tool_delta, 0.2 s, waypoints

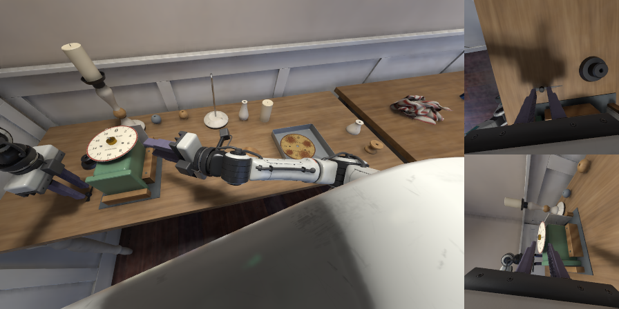R -223 346 275, -90 21 39, 19 98 -8, 30. L -509 493 207, 0 100 0, -20 0 98, 28. Base. Head -22 54. Camera 534, 0 81 59, 100 0 0

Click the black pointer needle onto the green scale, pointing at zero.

R500500499500500499500 L500500524500500501500 B500500500
